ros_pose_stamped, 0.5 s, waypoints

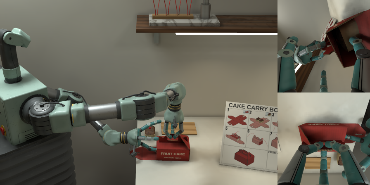R 623 -314 117, 0 0 -100, -33 95 0, 8, tips 0 -10 147, 11 6 147, -12 7 147. L 573 -267 103, 68 -73 12, 8 -9 -99, 142, tips 0 82 146, 71 -41 147, -71 -41 146. Base. Camera -366 -1282 1102, 55 68 -48, 78 -63 0
right_pose: {position: {x: 0.6231, y: -0.3141, z: 0.1170}, orientation: {x: 0.166, y: -0.986, z: 0.000, w: 0.001}}
right_gripper: {position: 0.0081}
right_thumb: {thumb_x: 0.0000, thumb_y: -0.0099, thumb_z: 0.1470}
right_index: {index_x: 0.0108, index_y: 0.0062, index_z: 0.1468}
right_middle: {middle_x: -0.0119, middle_y: 0.0068, middle_z: 0.1472}
left_pose: {position: {x: 0.5727, y: -0.2667, z: 0.1029}, orientation: {x: -0.244, y: 0.617, z: -0.697, w: 0.274}}
left_gripper: {position: 0.1421}
left_thumb: {thumb_x: 0.0000, thumb_y: 0.0817, thumb_z: 0.1458}
left_index: {index_x: 0.0709, index_y: -0.0411, index_z: 0.1468}
left_middle: {middle_x: -0.0713, middle_y: -0.0414, middle_z: 0.1465}
base: {forward: 0.0000, left: 0.0000, turn_left: 0.000}

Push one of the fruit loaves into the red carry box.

right_pose: {position: {x: 0.6236, y: -0.3136, z: 0.1168}, orientation: {x: 0.166, y: -0.986, z: 0.000, w: 0.001}}
right_gripper: {position: 0.0000}
right_thumb: {thumb_x: 0.0000, thumb_y: -0.0038, thumb_z: 0.1435}
right_index: {index_x: 0.0055, index_y: 0.0033, index_z: 0.1427}
right_middle: {middle_x: -0.0049, middle_y: 0.0031, middle_z: 0.1430}
left_pose: {position: {x: 0.5725, y: -0.2667, z: 0.1029}, orientation: {x: -0.244, y: 0.616, z: -0.697, w: 0.273}}
left_gripper: {position: 0.1416}
left_thumb: {thumb_x: 0.0000, thumb_y: 0.0822, thumb_z: 0.1467}
left_index: {index_x: 0.0707, index_y: -0.0411, index_z: 0.1469}
left_middle: {middle_x: -0.0711, middle_y: -0.0414, middle_z: 0.1465}
